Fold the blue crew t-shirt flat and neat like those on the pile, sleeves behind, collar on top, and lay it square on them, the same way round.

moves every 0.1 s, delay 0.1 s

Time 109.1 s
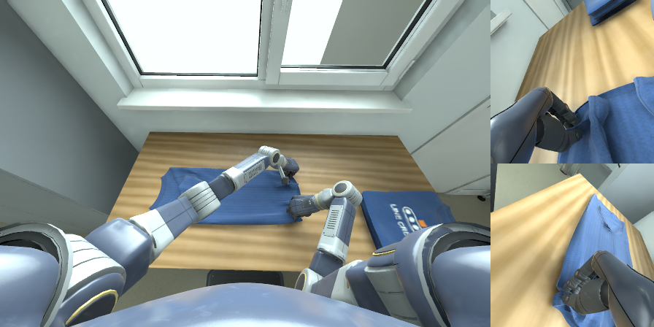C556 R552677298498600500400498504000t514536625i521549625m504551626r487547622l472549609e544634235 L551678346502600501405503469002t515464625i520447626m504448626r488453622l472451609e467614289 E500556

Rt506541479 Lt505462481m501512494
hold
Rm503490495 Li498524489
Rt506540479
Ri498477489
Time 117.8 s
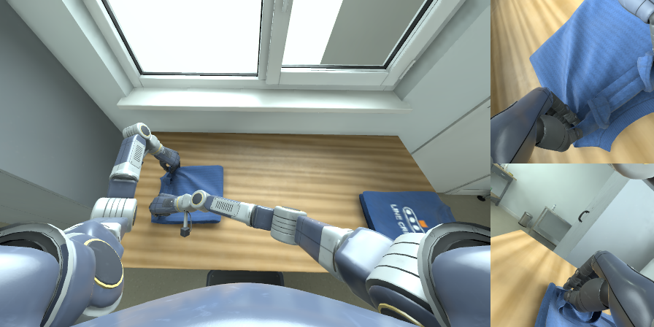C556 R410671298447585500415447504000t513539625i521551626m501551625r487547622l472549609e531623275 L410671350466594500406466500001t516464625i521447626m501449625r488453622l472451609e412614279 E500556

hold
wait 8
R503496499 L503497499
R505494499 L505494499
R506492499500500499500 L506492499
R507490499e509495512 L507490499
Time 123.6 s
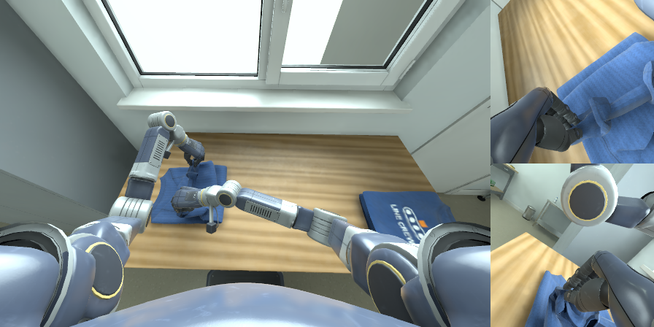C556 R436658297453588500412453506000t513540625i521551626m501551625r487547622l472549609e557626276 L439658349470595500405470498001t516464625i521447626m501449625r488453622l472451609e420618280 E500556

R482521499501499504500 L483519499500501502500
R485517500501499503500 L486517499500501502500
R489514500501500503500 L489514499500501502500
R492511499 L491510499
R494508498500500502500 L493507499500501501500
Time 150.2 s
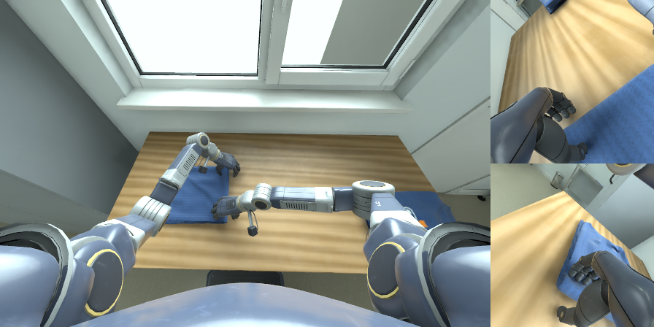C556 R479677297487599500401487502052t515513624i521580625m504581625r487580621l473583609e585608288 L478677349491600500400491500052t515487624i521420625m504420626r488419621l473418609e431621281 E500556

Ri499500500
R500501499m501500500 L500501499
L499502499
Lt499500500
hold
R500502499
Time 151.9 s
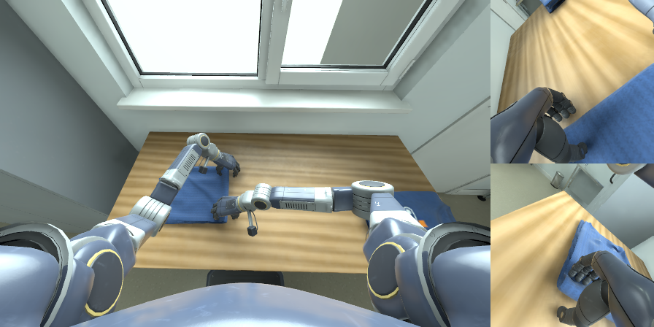C556 R479677297487599500401487502052t515513624i521580625m504580625r487580621l473583609e585608288 L478677349491600500400491500052t515487624i521420625m504420626r488419621l473418609e431621281 E500556

Lt501501500
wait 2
Rt500503500i500497500m500498500r500498500l500497500 Lt500498501i500502501m500503500r500502500l500502500
R499501499t500505500i500495500m500495500r500495500l500495500 L499501499t500495500i500505500m500505499r500505500l500505500
R498501499l500495500 L497501499t500495500i500505500m500505500
R497501499t500505500i500495500m500495500r500495500l500495500 L497501499t500495500i500506500m500505500r500505500l500505500
R498501500t500504500i500495500m500495500r500495500l500495500 L498501499t500496500i500505500m500505500r500505500l500505500
R498501500t500504500i500495500m500495500r500495500l500495500 L498501499t500496500i500505500m500505500r500505500l500505500
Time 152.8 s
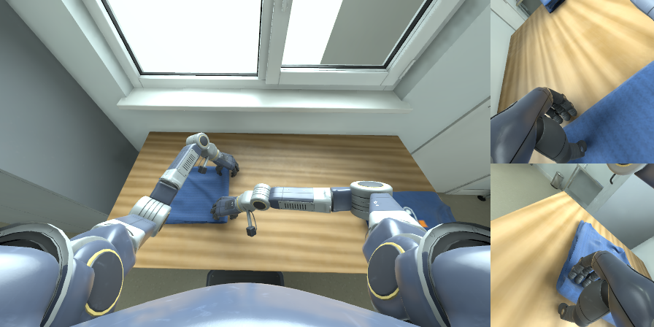C556 R478677297487599500401487502040t515519624i521575625m504575625r487574622l473575609e584609288 L477677349491600500400491500040t515483624i521427626m504428625r488426621l473425609e431621281 E500556

R498501499t500504500i500495500m500495500r500495500l500495500 L497501499t500496500i500506500m500505500r500505500l500505500
R498502499t500504500i500495500m500495500r500495500l500495500 L497502499t500496500i500505500m500505500r500505500l500505500
R498502500t500504500i500495500m500495500r500495500l500495500 L497502499t500496500i500506500m500505500r500505500l500505500
R498501500t500504500i500495500m500495500r500495500l500495500 L497501499t499496500i500506500m500505500r500505500l500505500
R498502499t500504500i500494500m500495500r500495500l500495500 Lt499496500i500506500m500505500r500505500l500505500
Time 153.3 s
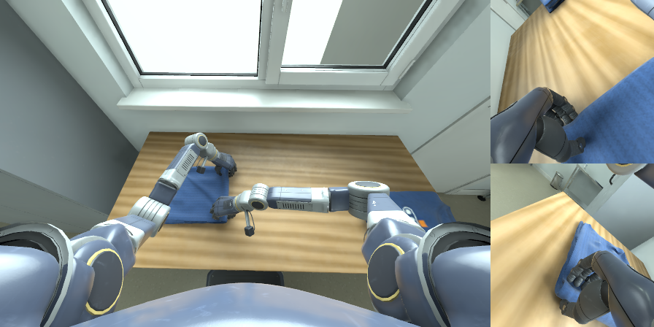C556 R476677297487599500401487502028t515525624i521568626m504568625r487566622l472567609e583609289 L475677349491600500400491500027t515477624i521435626m504435625r488434621l472433609e430621281 E500556

R498502499t500505500i500494500m500495500r500495500l500495500 L498502499t500496501i500506500m500505500r500505500l500505500
R499502500t500505500i500494500m500495500r500495500l500495500 L497502499t500495500i500507499m500505500r500505500l500505500
R499502500t500505500i500493500m500495500r500494500l500495500 L496502498t500494500i500508499m500506500r500505500l500505500
R498502499t500505500i500493500m500495500r500494500l500495500 L496502498t499493499i500508499m500506499r500505500l500505500
R498502499t500506500i500492499m500494500r500494500l500495500 L497502499t500493500m500506500r500505500l500505500
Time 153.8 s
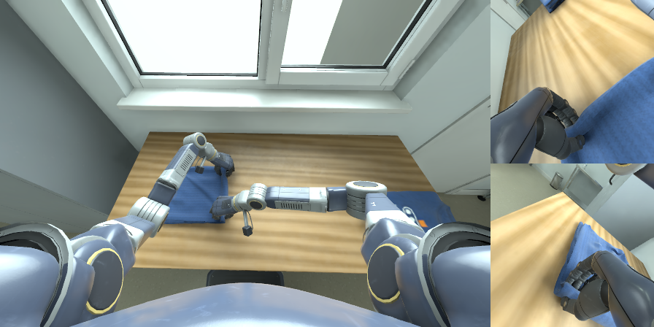C556 R475677297486599500401486502018t515529625i521562626m504562626r487559622l472560609e582610289 L474677349491600500400491500016t515474625i521443626m504442626r488441622l472440609e430621281 E500556

R498502499t500507500i500491499m500494500r500494499l500495500 L497502499t500493500i500506500m500505500r500505500l500505500
R498503499t500503499i500491499m500494499r500493499l500495500 L497502499t500498500i500506500m500505500r500505500l500505500
R498502499i500492499m500493499r501493499l501495500 L497502499i500508498m500507499r500505500l500505500
Ri500497499r501494500l501495500 L497502499i499505499m500507499r500505500l501506500
Rm501494500r501495500 Lt501484496i499509497m501503498r500505500
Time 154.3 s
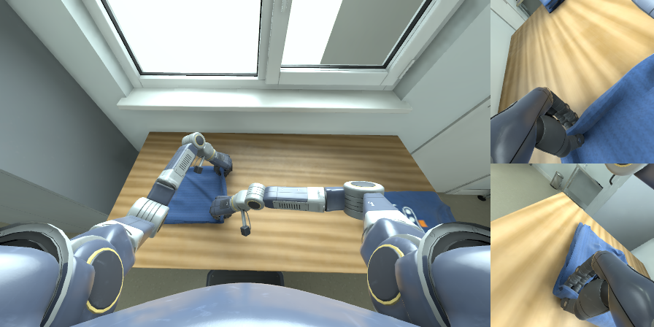C556 R473677297487599501401487502013t514527625i521554627m503555626r487551622l472551609e580610289 L473677349491600500400491501010t515473625i522448626m504449626r487450622l472449609e429621280 E500556

Rm501493499r500496499 Lt502470490i498516494m501506496
Rt501506499i500497499m500497499 L499501499t504458482i497522490m501510494
R501503499499500499500t502518496i500490497m500495497 Lt504460482
Rt504531489i499483493m501492495 Lt505460482m501511494
R501502499t506541481i498478490m501489494 Lt505460481i496522489m501512494
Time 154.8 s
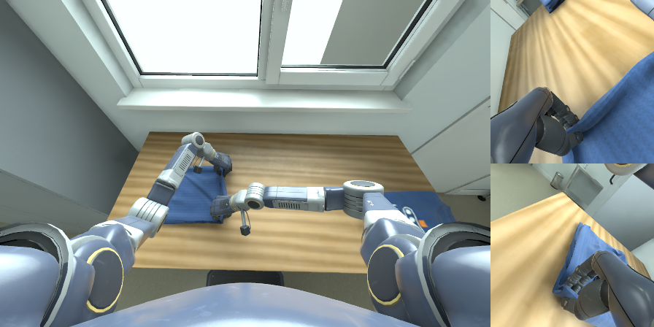C556 R473676297487599500401487502007t514531625i522553626m504553626r487549622l473549609e580610289 L473677349491600500400491500004t515469625i522450625m503449626r487451623l473452609e429621280 E500556

Rm501489494 Lt505460481
Rr502494497 Lt505460481
Rt506538482i498478490m501488494 Lm504512494
hold
Ri498477489m500487494 Lt505460481
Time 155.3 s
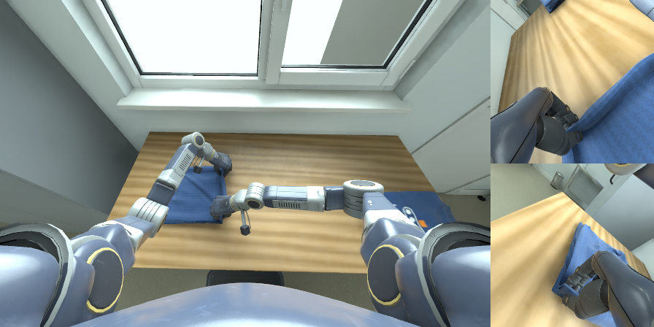C556 R473676297487599500401487502005t514533624i521552626m505553626r488549622l473549609e580610289 L473677349491600500400491500004t515468625i522450626m506449626r487451623l473452609e429621280 E500556

Rt506539482 Lm499513493
hold
Ri498477489
Rt506540481m504488494 L500501499
R501501498 L500499499
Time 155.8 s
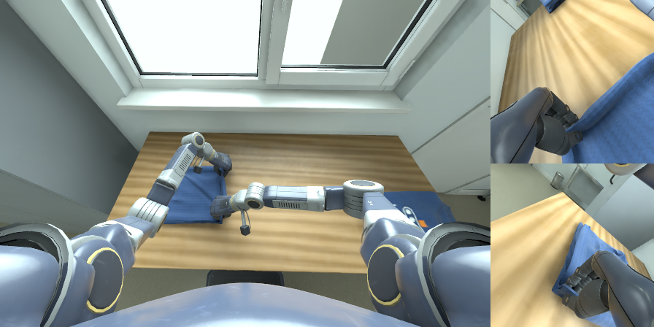C556 R473676297487599500401487502004t514533625i521552626m503552626r488549622l473549609e580610290 L473677349491600500400491501003t515468625i522449626m501450626r487451623l473452609e429621280 E500556

R501499498i498476489 L500497499500500499500
R501494497500500499500 L500492499
R502488497 L501486499501500498500
R503482497 L502480499501500497500
R505477498 L503476499500500496500
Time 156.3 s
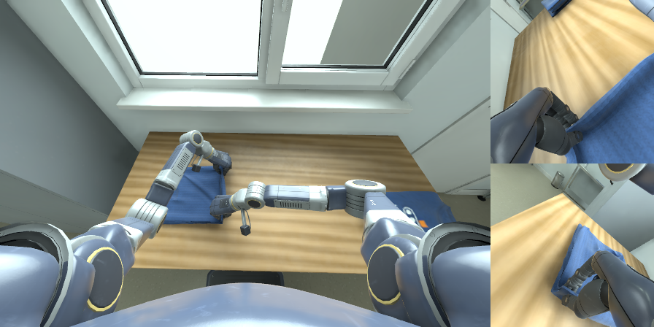C557 R474671296488599500401488502004t514532625i521551626m508551626r488549622l473549609e582609289 L473671349494600500400494500003t515468625i522450626m501450626r487451623l473452609e429622279 E500556

R506474498 L505474500500500496500
R507474498500500501500 L506473500500499495500
R507476499500500502500 L507475499500499495500
R507481498500500502500 L507480499500499496500
R506486498 L506485499500499496500
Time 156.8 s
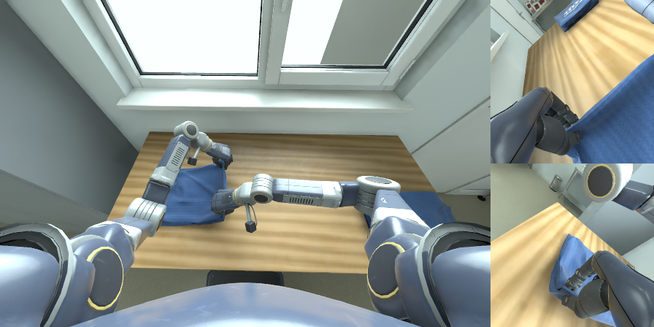C557 R477659296486599500401486502004t514532625i521551626m508551626r488549622l473549609e587605290 L476659349502600500400502499003t515468625i522449626m501450626r487451623l473452609e428621280 E500556

R504491498500500501500 L504490499
R502495499 L502495499500500499500
R501498499
R500499499
hold
hold
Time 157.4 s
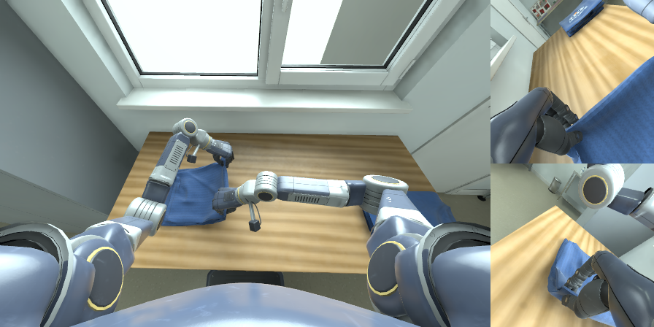C557 R479656296485599500401485502004t514532625i521551626m508551626r488549622l473549609e589604289 L478655349505600500400505499003t515468625i522449626m501450626r487451623l473452609e428621280 E500556

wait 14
R502497499 L502497499500500499500
R504495499 L504494499
R505493498500500501500 L505493499
R506492498 L506492498500500499500
R508490498 L508490498500500498500
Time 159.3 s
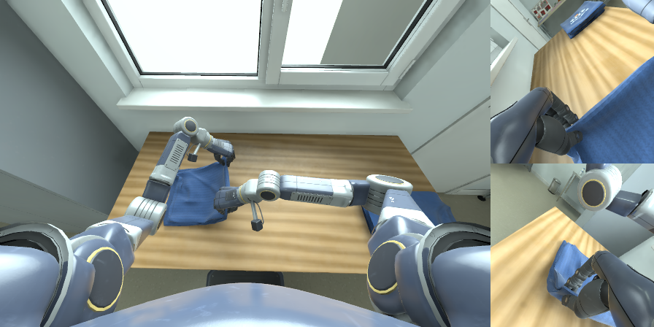C557 R480654295484599500401484502004t514532625i521551626m508551626r488549622l473549609e591603289 L480653349506600500400506499003t515467625i522449626m501450626r487451623l473452609e429621281 E500556

R510488498500500501500e511490499 L510488499
R513485498e514487498 L512485499500500498500
R515483497500500501500e516487496 L515483498500500497500
R518481497500500501500 L518481497500500497500
R521479497500500502500 L520479496500500497500
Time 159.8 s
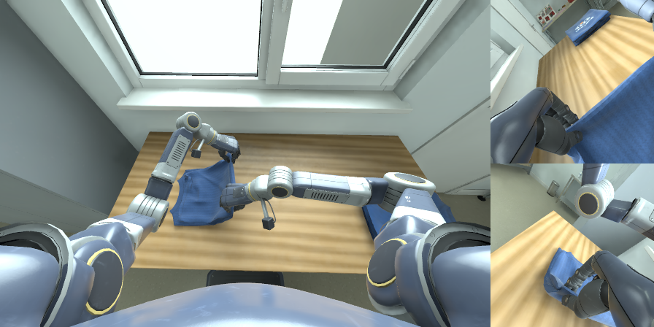C557 R487646295483598500402483502004t514532625i521551626m508551626r488549622l473549609e598597287 L486646348511599500401511499003t515467625i522449626m501450626r487451623l473452609e430620283 E500556

R524478497 L523478496500500497500
R526478496500500501500 L526479496500500497500
R528478495500500502500 L528480496500500496500
R530479495500500502500 L530480496500500496500
R531481495500500501500 L531480495501499497500e508493510
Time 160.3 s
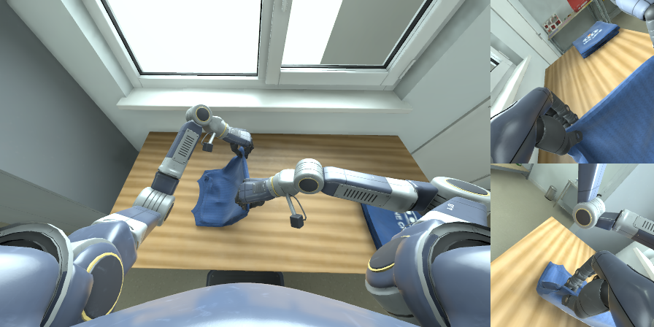C557 R503633293479598501402479502004t514532625i521551626m508551626r488549622l473549609e614586274 L503633346517598500402517499003t515467625i522449626m501449626r487451623l473452609e435617288 E500556

R532482495500500501500 L532482495501499497500
R532483494500500502500 L531484495500500496500
R532484494 L531485494500500496500
R530486495499500501500e511491462 L529487494500499497500
R527489495 L527489495500499498500
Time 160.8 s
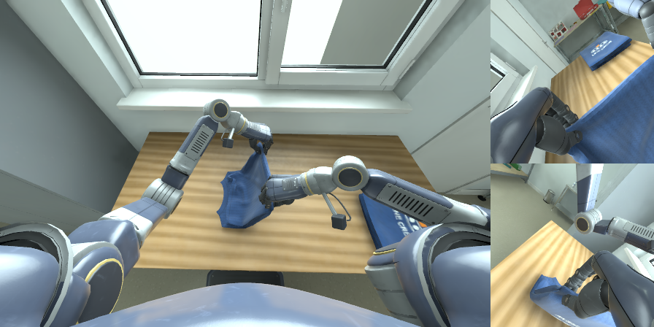C556 R521624291476597501403476503004t514532625i521551626m508551626r488549622l473549609e623580251 L520625344523597500403523498003t515467625i522449626m501449626r487451623l473452609e441614292 E500556

R524491495 L524491495500500498500
R521492495500501501500 L520492495500500498500
R518494496 L517493496
R515495496 L514495497500499499500
R511497497 L511497497
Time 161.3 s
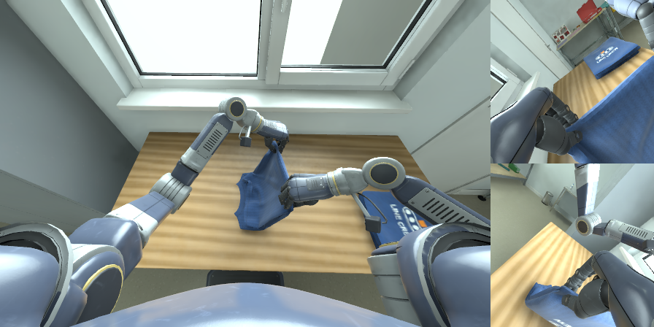C556 R533620289475597501403475504004t514532625i521551626m508551626r488549622l473549609e624579235 L532621342525597500403525497003t515467625i522449626m501449626r487451623l473452609e446612295 E500556

R509497498499500500500 L508497498500500499500
R507498498e501497493 L507497498
R505498497e501496495 L505498498501500499500
R503499498 L502498498
hold
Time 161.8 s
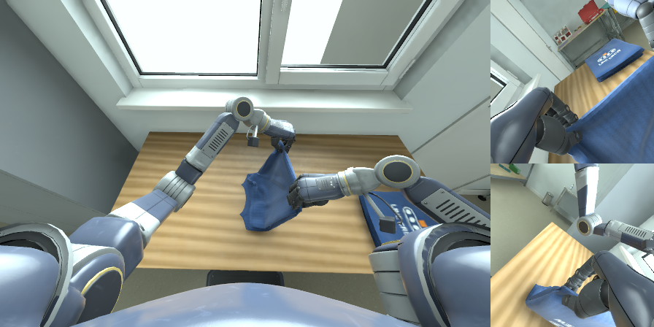C556 R537619288475597500403475504004t514532625i521551626m508551626r488549622l473549609e624577232 L536620341526597500403526497003t515467625i522449626m501449626r487451623l473452609e448611296 E500556

L499499499
hold
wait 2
R498499498 L498499499
hold
R498499499
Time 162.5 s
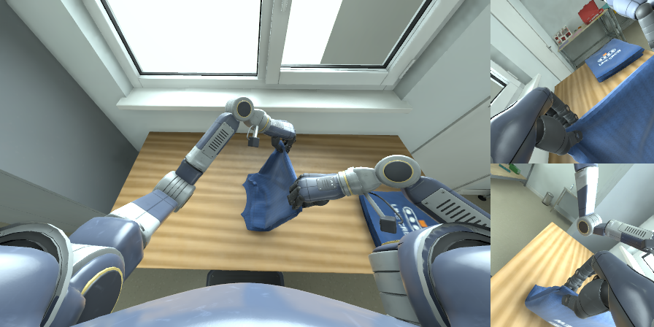C556 R537619288475597500403475504004t514532625i521551626m508551626r488549622l473549609e624577232 L536620342526597500403526497003t515467625i522449626m501449626r487451623l473452609e448611296 E500556

hold
hold
hold
R499498499 L499497499
R499494499e500494500 L499493499e499492501
R499488498e500488499 L499487499e499486501
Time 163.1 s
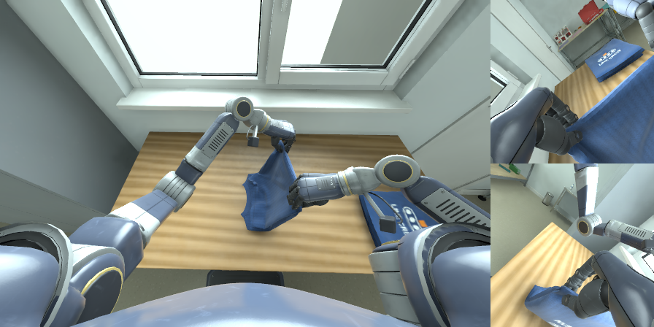C556 R537618289475597500403475504004t514532625i521551626m508551626r488549622l473549609e624577232 L536620342526597500403526497003t515467625i522449626m501449626r487451623l473452609e448611296 E500556

R499483498e500483499 L498482499e499482500
R499478498e500480500 L498478498e500479501
R499473499e500478501 L499473499e501477502
R499474499e501478501 L499474499e501477502
R499478499e500479501 L499478499e500479501
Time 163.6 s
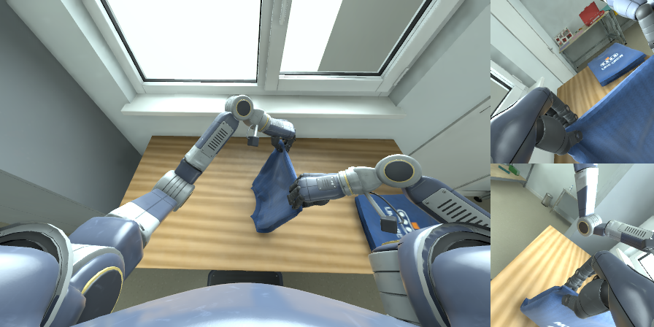C556 R537617288475597500403475504004t514532625i521551626m508551626r488549622l473549609e624576232 L536618342526597501404526497003t515467625i522449626m501449626r487451623l473452609e448609296 E500556

R499480499e500480501 L499480499e500480500
R499480499e500480500 L498480499e500480500
R499479498e500480500 L498479499e500479500
R499479498e500480500 L499479499e500479500
R498479499e500480501 L499479499e501479501
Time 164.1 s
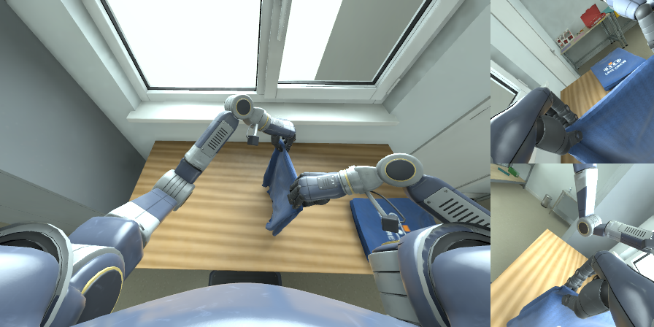C556 R537617288475597500403475504004t514532625i521551626m508551626r488549622l473549609e624577232 L536618341526597500403526497003t515467625i522449626m501449626r487451623l473452609e448611296 E500556

R498480499e500481501 L499480499e500480500
R499479499e500480500 L499479499e500479500
R499478498e500479500 L499478498e500478501
R499479498e500479500 L499478498e500479501
R499480499e500481500 L498479499e501480500
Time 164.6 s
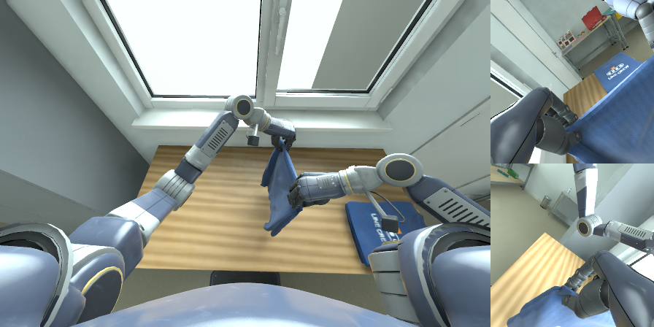C556 R537617288475597500403475504004t514532625i521551626m508551626r488549622l473549609e624577232 L536618341526597500403526497003t515467625i522449626m501449626r487451623l473452609e448611296 E500556

R499482499e500481500 L498482499e501480499
R499486499e499483500 L499486499e500482498
R499492499e500490500 L499492499e500489499
hold
hold
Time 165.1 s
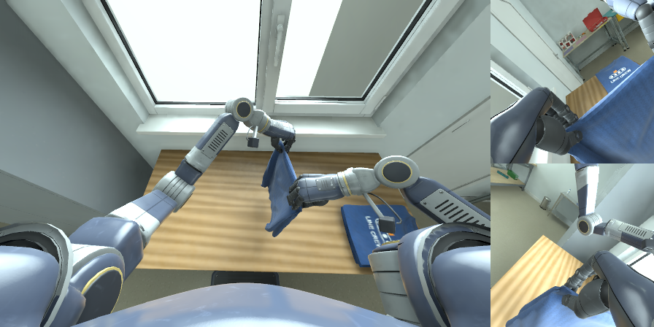C556 R537619288475597500403475504004t514532625i521551626m508551626r488549622l473549609e624578232 L536621341526597500403526497003t515467625i522449626m501449626r487451623l473452609e448612295 E500556

hold
hold
hold
hold
hold
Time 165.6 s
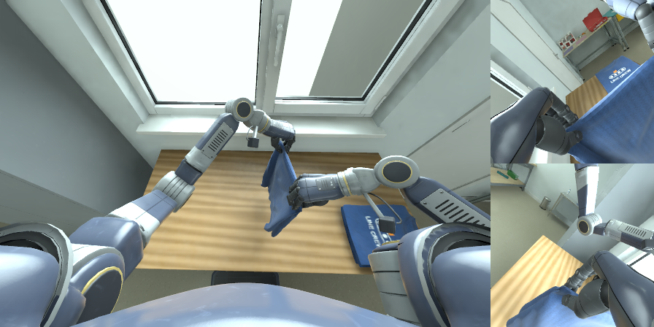C556 R537619288475597500403475504004t514532625i521551626m508551626r488549622l473549609e624578232 L536620341526597500403526497003t515467625i522449626m501449626r487451623l473452609e448611295 E500556

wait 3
R499497498 L499497499
R500495498 L500495499
R502493498500500501500 L502492499500500499500
R504490498501500502500 L504490499
R505487498501499502500 L506487499500500498500
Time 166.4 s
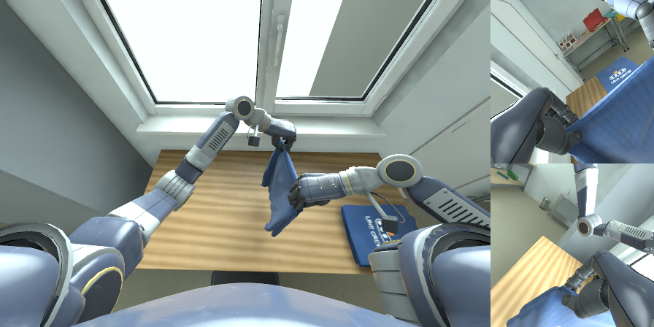C556 R538617288474596500404474504004t514532625i521551626m508551626r488549622l473549609e624577230 L537618342527596500404527497003t515467625i522449626m501449626r487451623l473452609e449610297 E500556

R506486498 L506485499500501498500
R505487498500499501500 L505486500
R504489498 L504489499500500499500
R502492498500500501500 L502492499
R500495498 L501494499500500499500
